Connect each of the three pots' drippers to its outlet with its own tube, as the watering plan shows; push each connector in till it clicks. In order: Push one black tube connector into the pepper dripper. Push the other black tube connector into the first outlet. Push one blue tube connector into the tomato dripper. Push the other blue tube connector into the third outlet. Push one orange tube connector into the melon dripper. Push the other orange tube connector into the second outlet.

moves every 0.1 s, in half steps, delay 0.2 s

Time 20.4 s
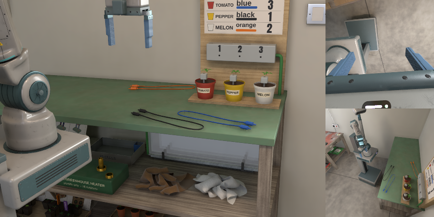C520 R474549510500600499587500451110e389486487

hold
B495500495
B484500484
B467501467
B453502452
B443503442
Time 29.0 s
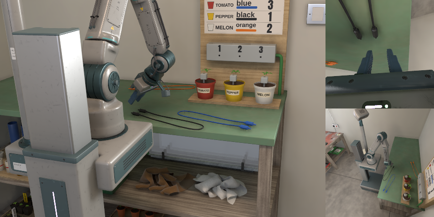C520 R465622609447575540440501420030e467496573

hold
R500500500
hold
R501508502
R504524507500496500500e508522533
R506538510500494500500
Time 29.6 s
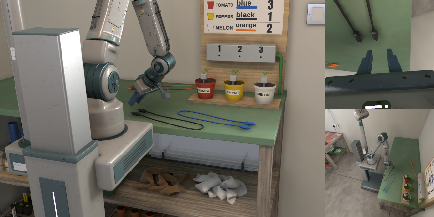C520 R465623609447575540439500421030e468497574

R506546510
R503544505501498502500
R501538502
R500528500
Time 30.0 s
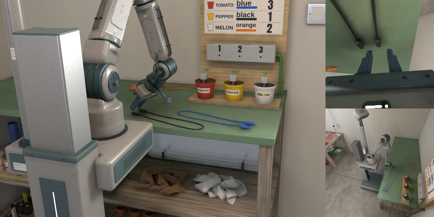C520 R466629611446575539442500419030e470502581

R500520500
R502510499
R500510500499500498500
hold
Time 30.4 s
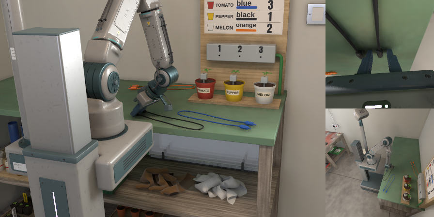C520 R466635611445574539442500419030e474507587

hold
R500506500497500499470
R500502500
hold
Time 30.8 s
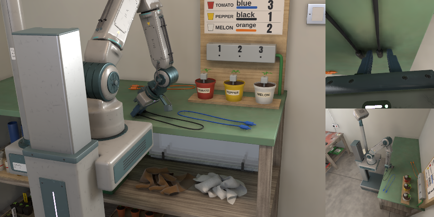C520 R466635611445574540442501419030e474507587

hold
hold
hold
hold
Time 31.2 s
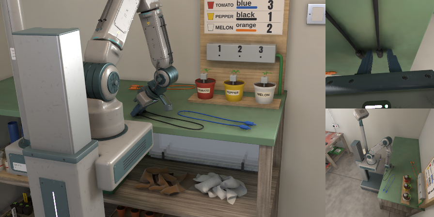C520 R466635611446574539442501419016e474507586

hold
R499494498
R499484498
R500466500
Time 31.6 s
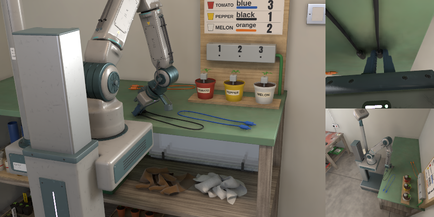C520 R466635611445574539442500419013e474507586

R503450501501500497500
R517440501505496492500
R532440502508490483500
R556448503516482472500
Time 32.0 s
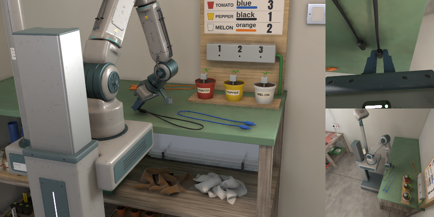C520 R466627611446575539442501419013e471502581

R575456504521478461500
R591462503523472453500
R600466503524470448500
R603466503523468446500
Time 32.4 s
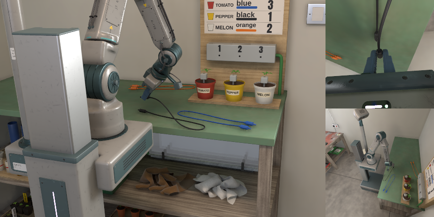C520 R478617612458580542455522413013e466494569

R604466502521468445500
R603466503518468445500
R603466503516468446500
R603466503513468445500
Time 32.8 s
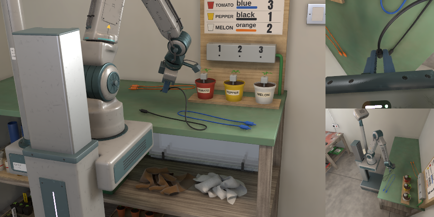C520 R499610612479585548488546412013e465490561

R604464502511468442500
R602464501509468441500
R603464500506470440500
R604462502504470441500
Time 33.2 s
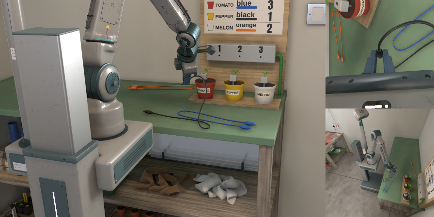C520 R519603612501585553527551418013e466489556

R602462501501470441500
R603462500499470440500e512504504
R602462501496472439500
R593464502495474445500
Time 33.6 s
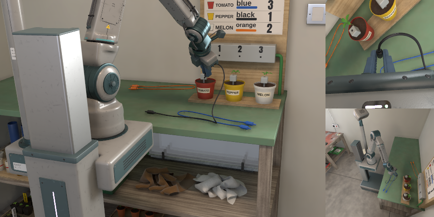C520 R542595612525578558565531430013e469489555

R580468501494478452500
R557476498497484464500
R535486500498490478500
R517492501500496488500
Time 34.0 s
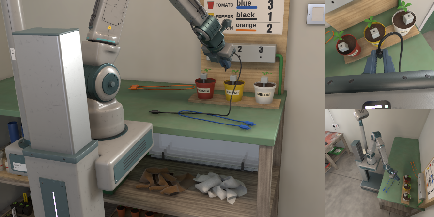C520 R559589613540569560581504441013e472490556

hold
hold
hold
hold
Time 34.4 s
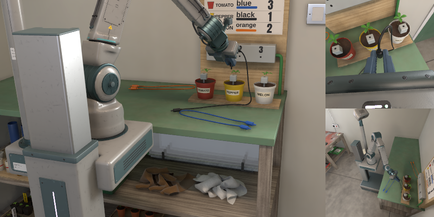C520 R561588613542567561582500443013e473491557

hold
hold
hold
hold
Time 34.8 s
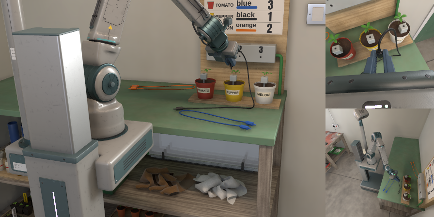C520 R561588613542567561582500443013e473491557

hold
hold
hold
R509500511
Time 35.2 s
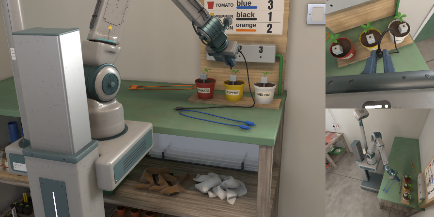C520 R561588613542567561582500443013e473491557

R521504527
R541512552500498500500
R553520571
R547528581
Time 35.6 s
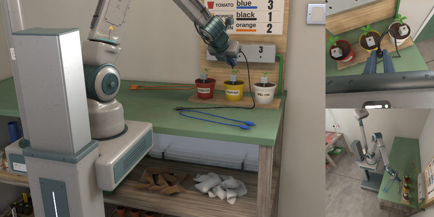C520 R563588616542567561582500443013e474492558

R528532581
R502526564
R480518545502498499500
R474508523
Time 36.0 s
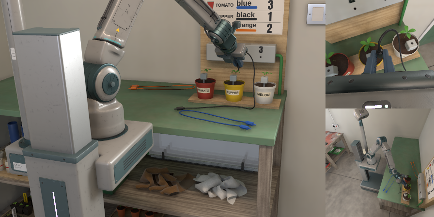C520 R571594632542567561583500444013e482499569

R478502511
hold
R496498500
hold
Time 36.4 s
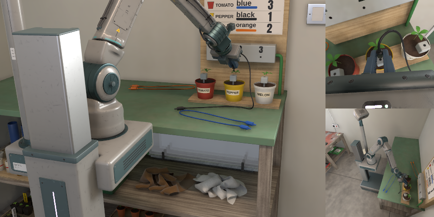C520 R567595636541567562583500444013e481501572

hold
hold
hold
R500500500
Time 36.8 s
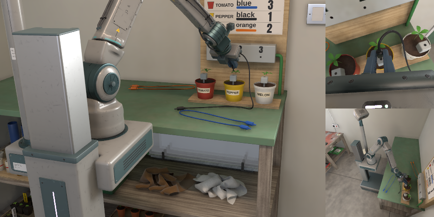C520 R567595636541567562583500444013e481500572

hold
hold
hold
R499510498
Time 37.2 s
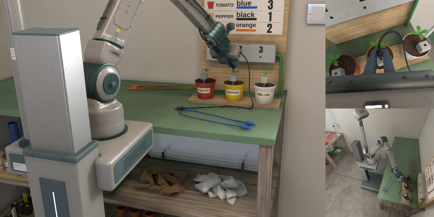C520 R567595636541567562583500444013e481500572

R498518497
R499522498
R502516499
R502514499498500501500
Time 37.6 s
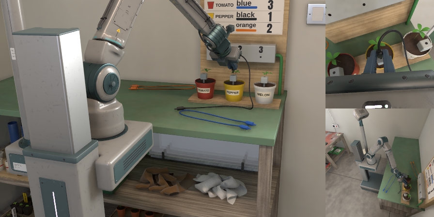C520 R567598636541567562583500445013e481501573

R499512498
R500508500
hold
hold
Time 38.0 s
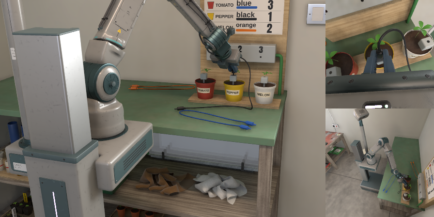C520 R567600636541567562583500445013e482502574

hold
R497510499
R499516498
R499522498
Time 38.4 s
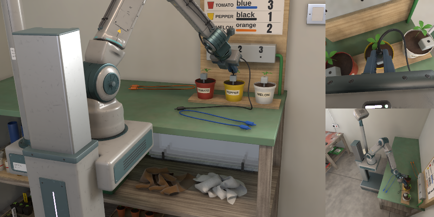C520 R567600636541567562583500444013e482503575

R499522498
R499522498
hold
hold
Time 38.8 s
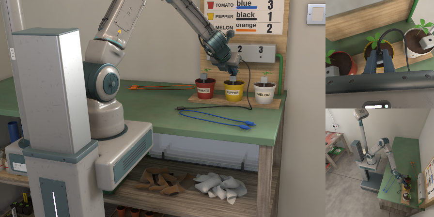C520 R567602636541566563583500445013e483504576

hold
hold
R499506498
R500498500
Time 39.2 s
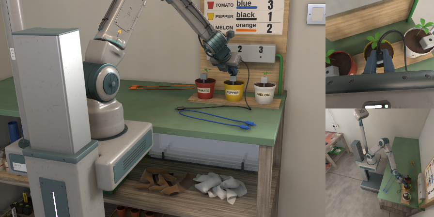C520 R567602636542566563583500445013e483504576

hold
R499496498
hold
hold
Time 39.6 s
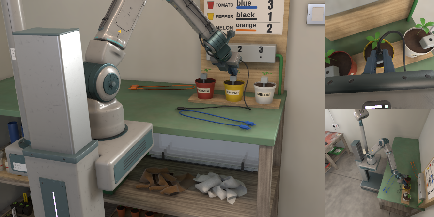C520 R567602636541567562583500445013e483504576

hold
hold
hold
hold
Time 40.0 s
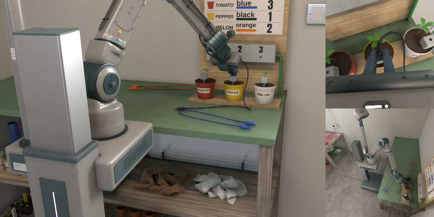C520 R567602636541567562583500445013e483503576

hold
hold
hold
hold
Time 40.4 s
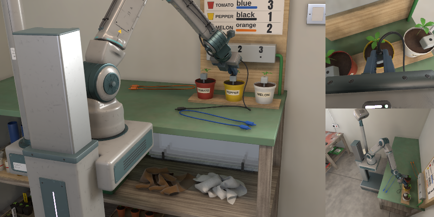C520 R567602636541567562583500445013e483503575

hold
hold
hold
hold
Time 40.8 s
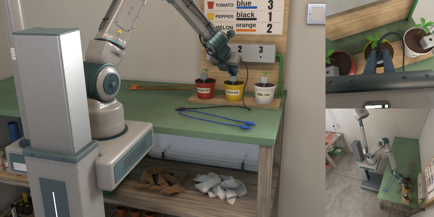C520 R567602636541567562583500445013e483503575

R499498498502500499517
hold
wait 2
R497502499
R493494492
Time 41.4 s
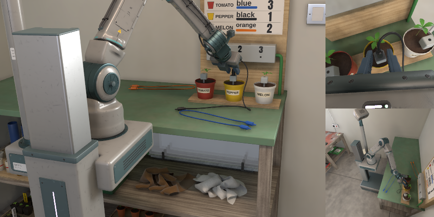C520 R567602636541567562583500445030e483503575

R488484484497500499500
R481470469497498499500
R475460459495494499500
R472460449486486497500
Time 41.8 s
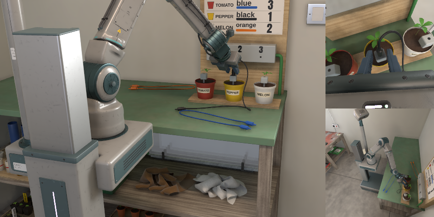C520 R565600634541567562583500445030e480500572

R471464448477474493500
R472472447469460491500
R473480444463452490500
R473488448460446492500
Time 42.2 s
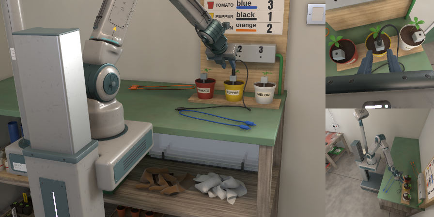C520 R560592624536572559589491456030e475494563

R467496457461442493500
R462504472464438494500
R452514487466436495500
R446524500468434498500
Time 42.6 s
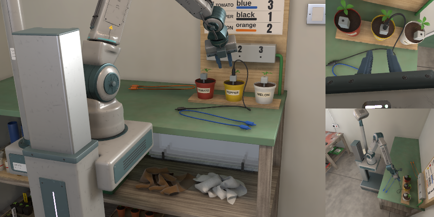C520 R555590615523584550597480490030e472492561

R440530509471434502500
R439530511474434504500e503514531
R437528512478432506500e505514532
R437528512482432509500e509516530
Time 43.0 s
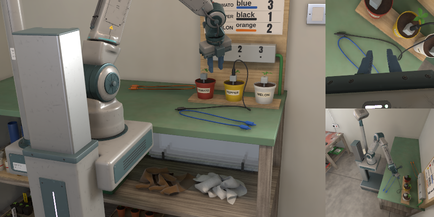C520 R544594614505593536591481538030e472493564

R439528511486432511500e512518528
R439528511489432513500
R439528511493430516500
R437526512495430519500
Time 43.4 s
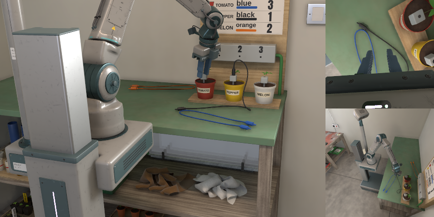C520 R532600616486597521564493577030e474496570

R439526511497430523500
R439528511500434523500
R445532510503440524500
R455540506503452520500
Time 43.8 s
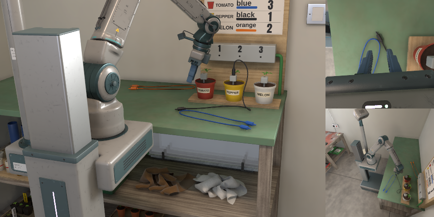C520 R518606619465594503515502599030e479502577

R470550504502466515500e519534535
R480558503502482508500
R492558502502492503500
R499546498
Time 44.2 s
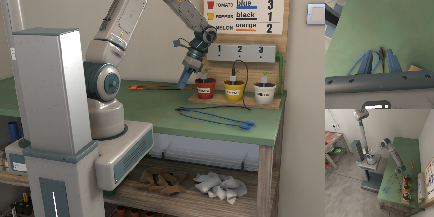C520 R510615620454589492484501599030e483509583

R502530499
R500514500
hold
hold
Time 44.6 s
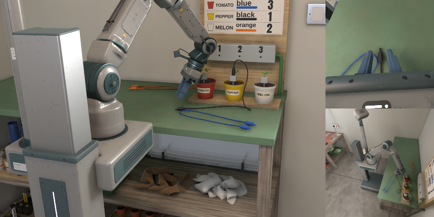C520 R510623620454588492482500598030e486512585

hold
R492510498501500495491
R484522496501500490500
R475532494501502483500
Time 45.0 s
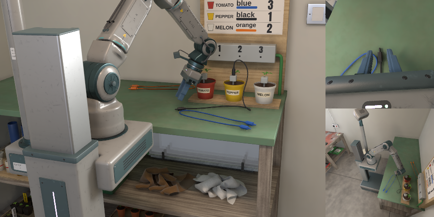C520 R510624620454588492482500598029e486512585

R475538494502502480500
R482536494502502485500
R491532496502500492500
R500526500
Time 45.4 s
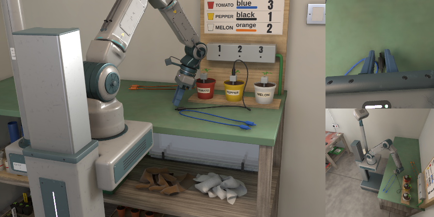C520 R505631619465593494483500599021e481510586

R504522500
R513512502e519510500
R521506504e523508495
R526500505
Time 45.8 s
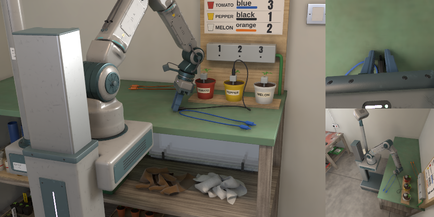C520 R505636619466594494483500598021e483512587

R529500506
R524500504
R518500503
R508502502
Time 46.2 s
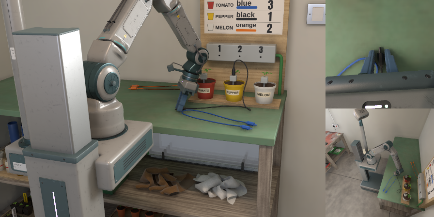C520 R511636620466594494483500599021e486514587

hold
R503500501
hold
hold
hold
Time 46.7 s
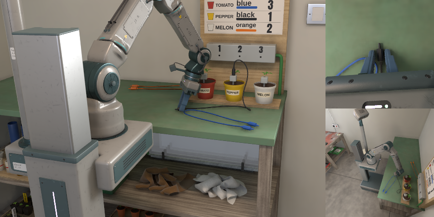C520 R512636620466594494483500599021e487514587

R500502500
R500504500
hold
R500506500500500500479
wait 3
